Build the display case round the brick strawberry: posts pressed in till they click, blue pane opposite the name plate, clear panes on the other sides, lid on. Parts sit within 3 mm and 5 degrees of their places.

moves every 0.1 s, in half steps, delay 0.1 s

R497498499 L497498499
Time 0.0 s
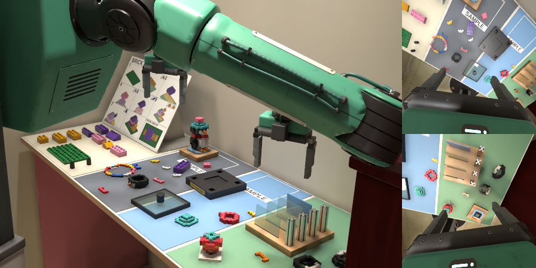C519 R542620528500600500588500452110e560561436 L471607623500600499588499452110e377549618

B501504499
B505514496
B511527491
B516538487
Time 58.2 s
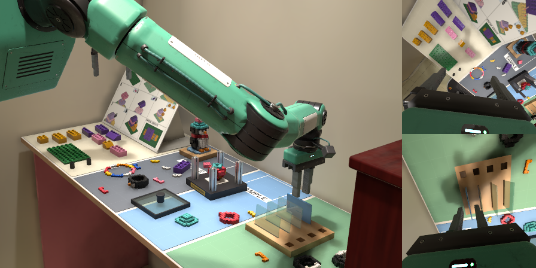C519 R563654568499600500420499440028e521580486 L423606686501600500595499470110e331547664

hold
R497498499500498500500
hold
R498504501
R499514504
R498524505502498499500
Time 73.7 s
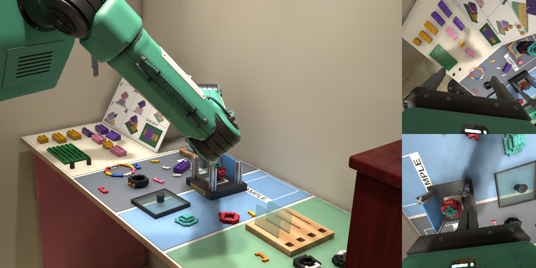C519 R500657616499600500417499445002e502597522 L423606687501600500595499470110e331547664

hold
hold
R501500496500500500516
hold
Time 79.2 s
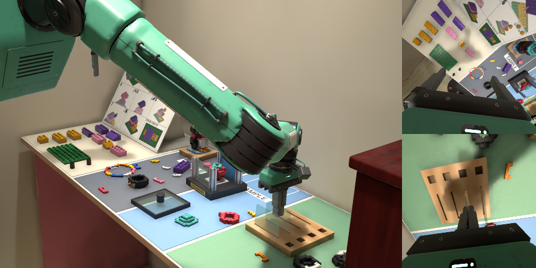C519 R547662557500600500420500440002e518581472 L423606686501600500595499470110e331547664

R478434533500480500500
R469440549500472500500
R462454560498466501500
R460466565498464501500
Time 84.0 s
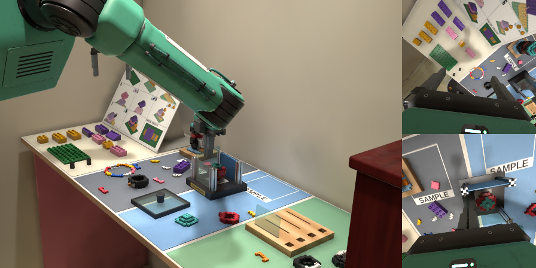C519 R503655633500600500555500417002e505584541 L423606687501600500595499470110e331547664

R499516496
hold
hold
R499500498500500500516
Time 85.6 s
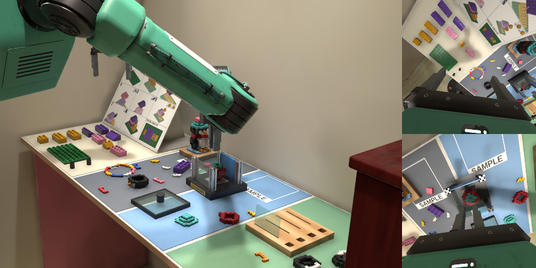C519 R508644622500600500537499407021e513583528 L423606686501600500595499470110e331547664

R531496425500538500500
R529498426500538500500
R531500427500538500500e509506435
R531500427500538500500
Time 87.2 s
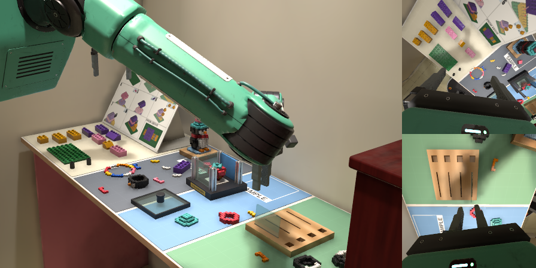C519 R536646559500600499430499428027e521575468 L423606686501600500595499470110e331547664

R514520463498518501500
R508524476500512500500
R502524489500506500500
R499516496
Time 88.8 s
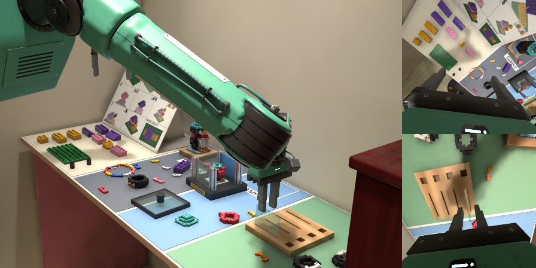C519 R539657551499600500420499439027e519575463 L423606686501600500595499470110e331547664

R499532498
R497526499
R497514499
hold
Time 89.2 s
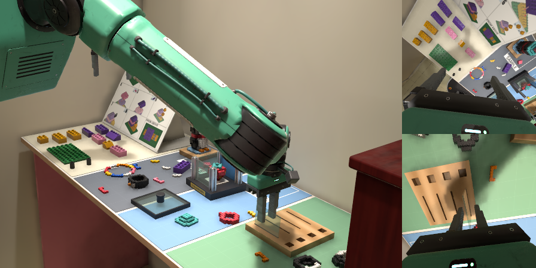C519 R539664551499600500421499439027e517578465 L423606686501600500595499470110e331547664

hold
R499496498501502497473
hold
R497498499500500500500
hold
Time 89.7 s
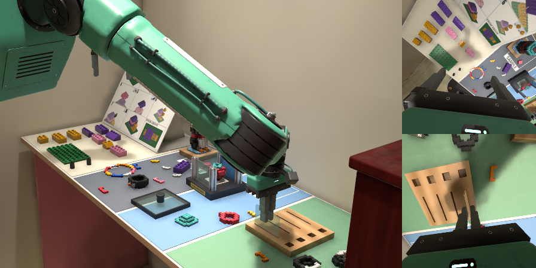C519 R539664551500600500420500440003e517578464 L423606686501600500595499470110e331547664

R497496499
R497480499
R497460503500498500500
R491446516500488500500
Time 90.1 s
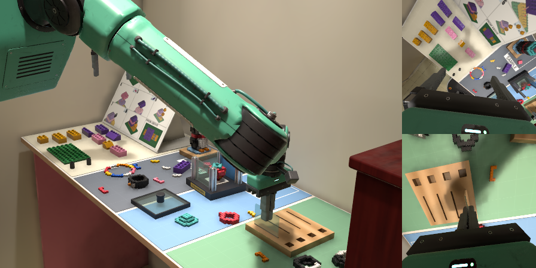C519 R539663551500600500420500440002e517578464 L423606686501600500595499470110e331547664

R486440531500478500500
R482446545500470500500
R480456552500466500500
R478466552500464500500
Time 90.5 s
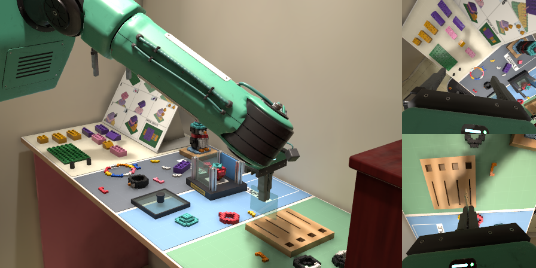C519 R537650557500600500430500428002e520575467 L423606686501600500595499470110e331547664

R478472552500462500500
R478474552500462500500
R478478552500464500500
R478480552500464500500e500516553
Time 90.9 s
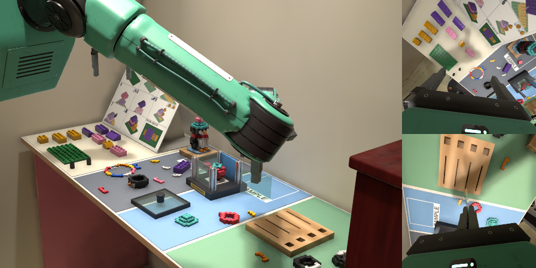C519 R532644569500600500453500412002e522577476 L423606686501600500595499470110e331547664

R480480552500464500500e498516554 L497498499
R480482552500464500500
R478482552500464500500
R478480552500464500500
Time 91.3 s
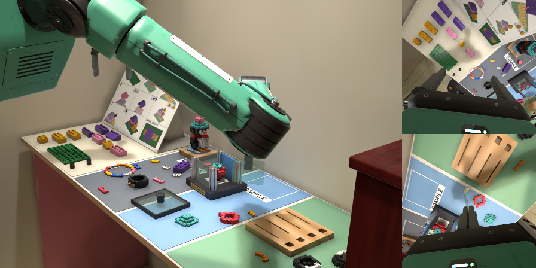C519 R528640581500600500480500402002e522579487 L423606686501600500595499470110e331547664

R478482552502464499500
R478482552502464499500
R480484550500464500500
R480486550500464500500
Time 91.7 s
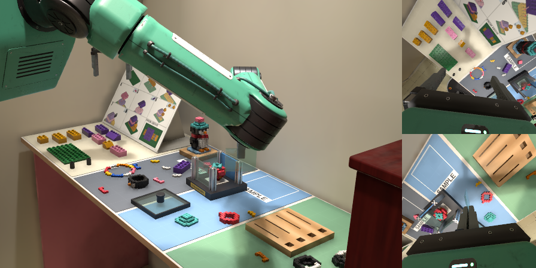C519 R524637593500600500508500400002e522579498 L423606686501600500595499470110e331547664

R478486552500464500500
R481488547500466500500
R482490545502468499500
R484494538502472499500
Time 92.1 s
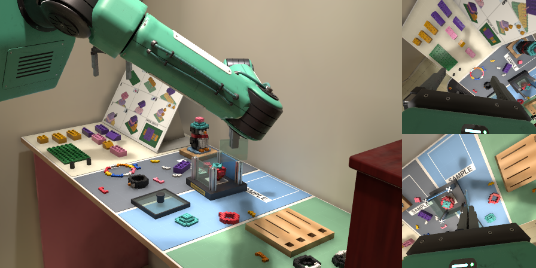C519 R520634604500600500535500406002e522578510 L423606687501600500595499470110e331547664

R486500533500476500500
R489506527500480500500
R490512520500484500500
R495516510
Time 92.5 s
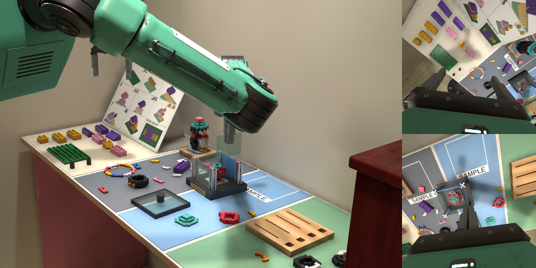C519 R517634612500600500552500414002e520578518 L423606686501600500595499470110e331547664

R499518503502498499500
R497512499
hold
R499498498500500500500
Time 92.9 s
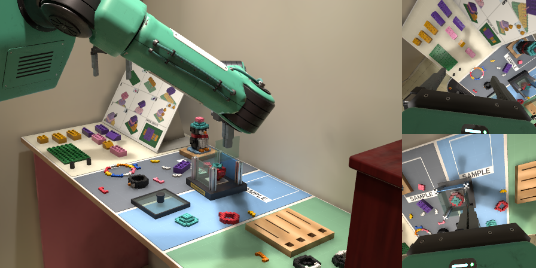C519 R516638614500600500555500417002e519579519 L423606687501600500595499470110e331547664

hold
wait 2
R499506496e492508507
R499514496498500501500e490512508
R499518496
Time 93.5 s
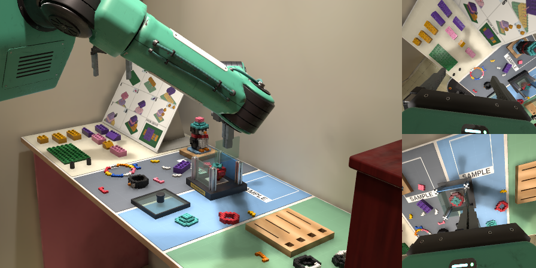C519 R516639614500600500555500417002e519579519 L423606687501600500595499470110e331547664

R499518498
R499520498
R499526496
R499534498
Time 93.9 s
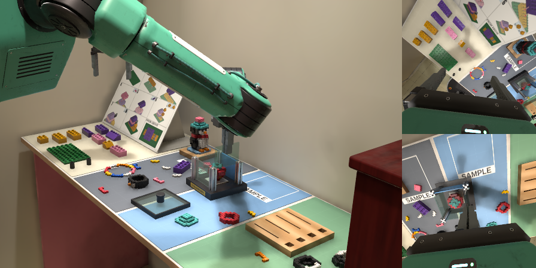C519 R516644613500600499555499417002e517581520 L423606687501600500595499470110e331547664

R499540498
R499542496
R499542496
R499538498
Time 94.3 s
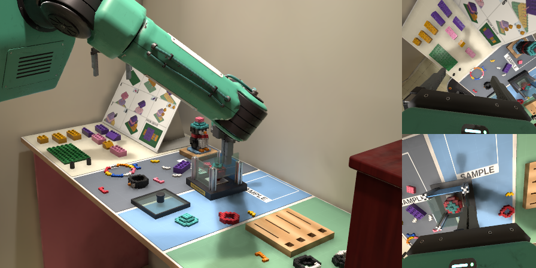C519 R516652613500600499555500417002e515583521 L423606687501600500595499470110e331547664

R499532498
R499518498
hold
hold
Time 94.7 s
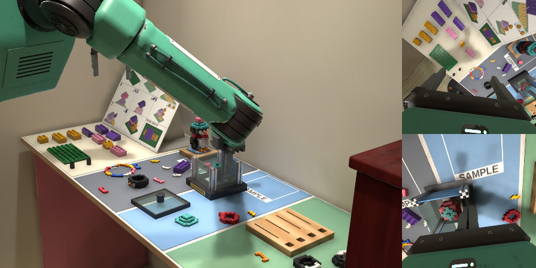C519 R516659613500600500555500417002e514585521 L423606687501600500595499470110e331547664

R499500496500498500516
hold
hold
hold
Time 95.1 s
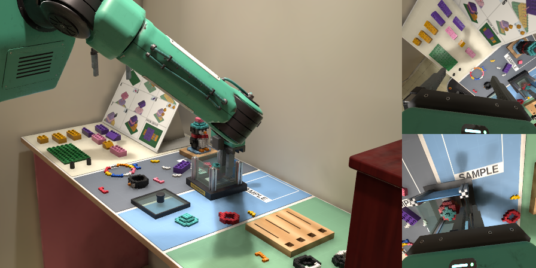C519 R516660613500600499556500417018e514585521 L423606687501600500595499470110e331547664

R499488498
R500474500
R495456498
R487438494e509490495
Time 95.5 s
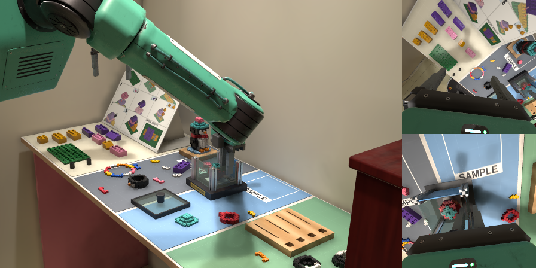C519 R516657613500600500556500417018e514585521 L423606686501600500595499470110e331547664

R467442484500498500507
R436466470500496500500
R416490460500494500507
R410502456500494500500
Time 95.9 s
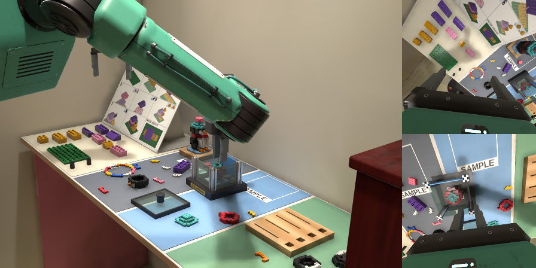C519 R508647610500600500557500418025e516584517 L423606687501600500595499470110e331547664

R409508458498494501506
R411512460498494501500e481526483
R416514460501496502504
R425516463501496502500
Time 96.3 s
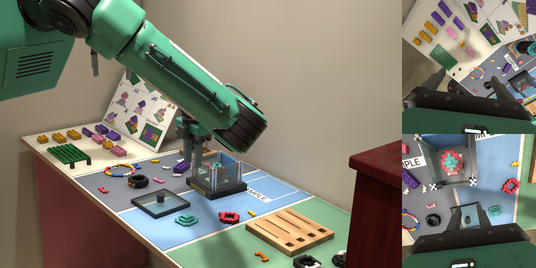C519 R489648601500600499561499421037e514588511 L423606687501600500595499470110e331547664

R435518468500494500504
R442522474
R454524478499498503500
R469526484499498503500
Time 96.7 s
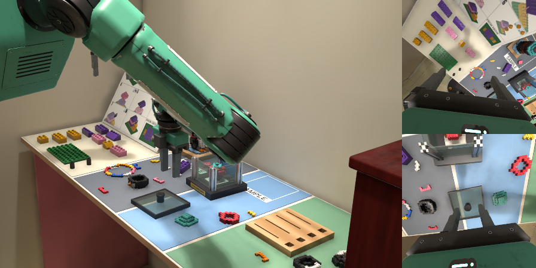C519 R474653594500600500563500423045e511592508 L423606686501600500595499470110e331547664

R481528488500498500500
R492524494
R499516498
R499506498
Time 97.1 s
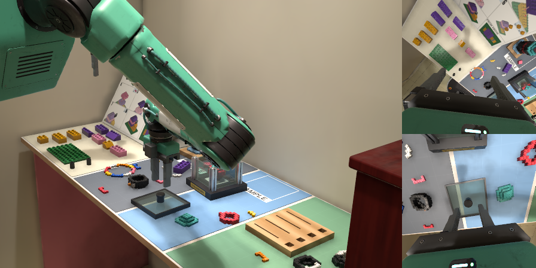C519 R469659592500600499564500424045e508595507 L423606687501600500595499470110e331547664

hold
hold
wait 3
R501498497
hold
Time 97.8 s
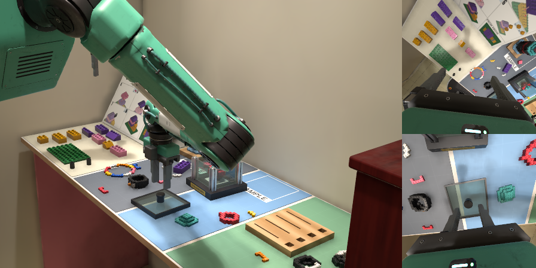C519 R469660591499600500564500424045e508595507 L423606687501600500595499470110e331547664

hold
hold
R497512499
R496528501e486514503
R496536501
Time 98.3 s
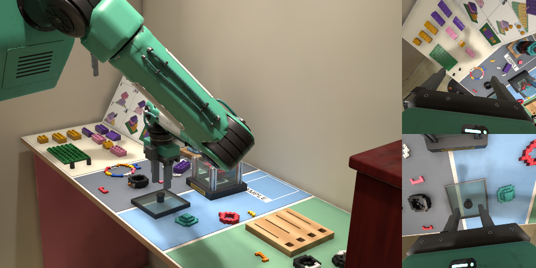C519 R469661592499600500564500424045e508595507 L423606687501600500595499470110e331547664

R497536499
R499534498
R499528498
R499516498
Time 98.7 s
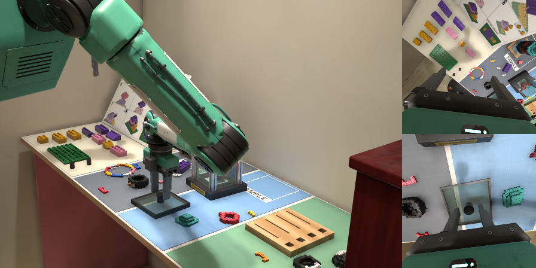C519 R469669592499600499564500423045e505598507 L423606687501600500595499470110e331547664

hold
R499498498
R499498498500500500460
R499498498500500500460
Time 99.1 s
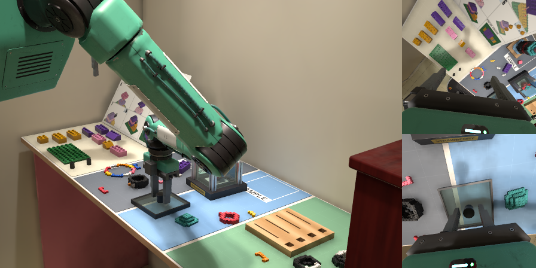C519 R469671592499600499564500424045e505598507 L423606687501600500595499470110e331547664

R499498498500500500461
hold
R499494498
R499480498
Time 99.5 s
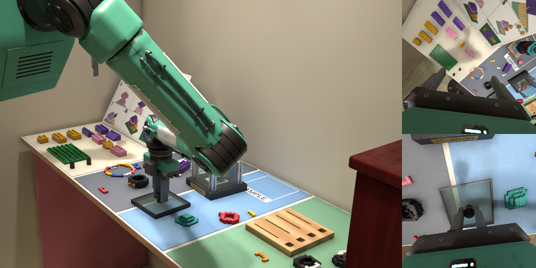C519 R469671592499600499564500424025e505598507 L423606687501600500595499470110e331547664

R503460501
R509438507
R519422512500502500500e519480510
R535416526
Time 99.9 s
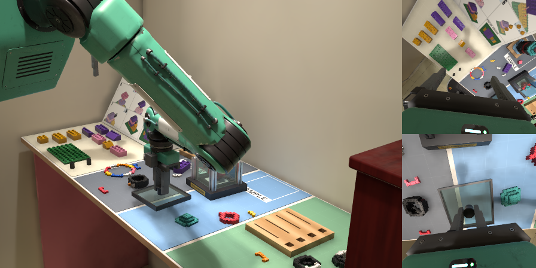C519 R470663593500600500564500423025e507596508 L423606687501600500595499470110e331547664

R550420537500504500500
R562430548500506500500
R570442552500506500500
R575452556502506499500e512474540
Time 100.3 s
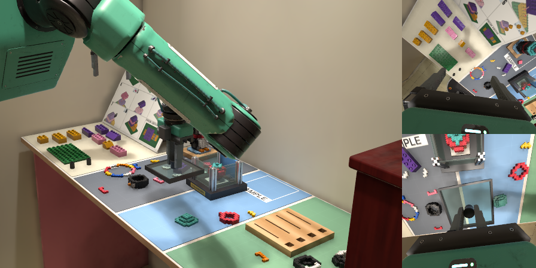C519 R480646601499600499562500421025e512589513 L423606687501600500595499470110e331547664

R576462558501506497500e507476544
R573470555499506498500e504476547
R570478552500506500500e501478544
R561492546502504499500
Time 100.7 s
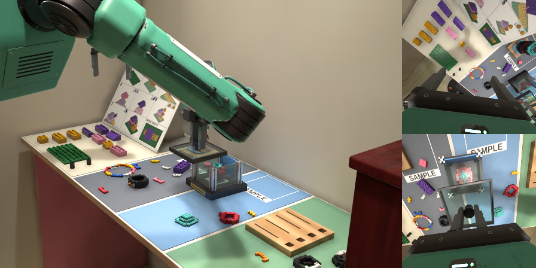C519 R497638613500600499558499419025e515584522 L423606687501600500595499470110e331547664

R552506539502504499500
R537520525
R522530513
R510530503
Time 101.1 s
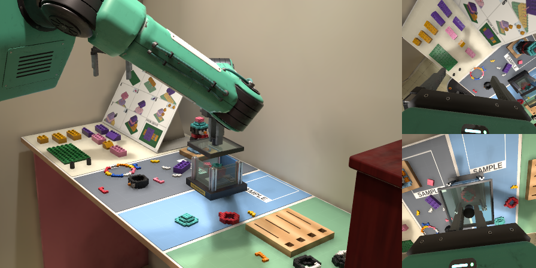C519 R508639623499600499556500417025e514581529 L423606687501600500595499470110e331547664

R502524499
R497512499
hold
hold
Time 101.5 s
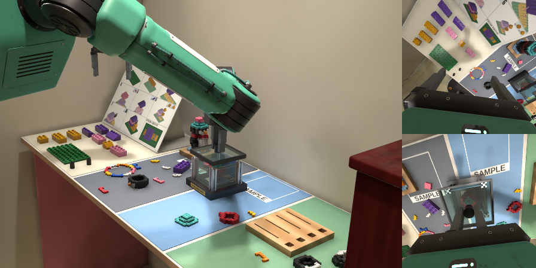C519 R510645623500600500556500417025e513582530 L423606686501600500595499470110e331547664

hold
R499506496500502500500
R499514496
R497518497
R499514498
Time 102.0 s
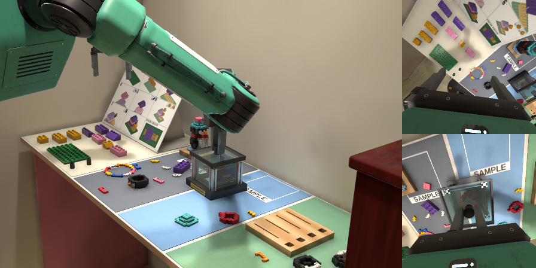C519 R509646623499600500555500417025e512582530 L423606687501600500595499470110e331547664

R499514498
R499512498
R499506498
hold
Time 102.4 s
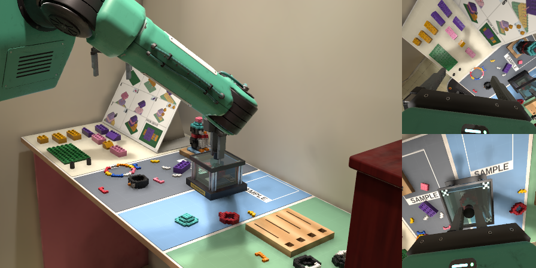C519 R509650623499600499555500417025e511583530 L423606687501600500595499470110e331547664

hold
R499502498500500500518
hold
hold
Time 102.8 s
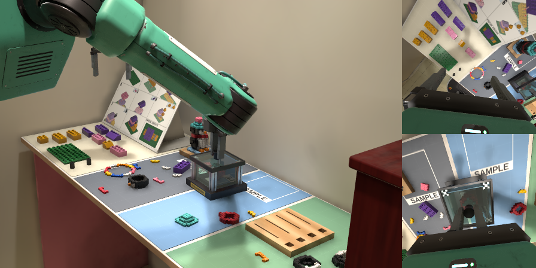C519 R509650623500600499555500417026e511583530 L423606686501600500595499470110e331547664

hold
R499494496
R499482496
R499466498
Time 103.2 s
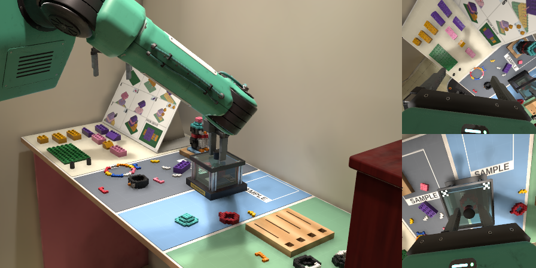C519 R509650623500600499555500417043e511583530 L423606687501600500595499470110e331547664

R499444498e509490501
R495428493
R479426482
R461430469
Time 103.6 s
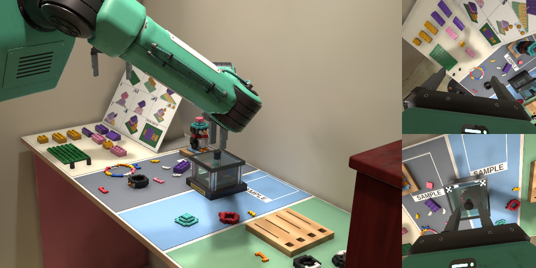C519 R509639623500600500555500417043e514581529 L423606687501600500595499470110e331547664

R449446459
R446466456
R447480458
R452486462e495514481
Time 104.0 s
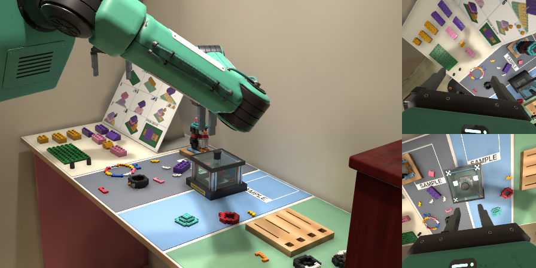C519 R499628615500600500555500417043e517580523 L423606686501600500595499470110e331547664

R461488469
R467490474
R475492479
R481496483
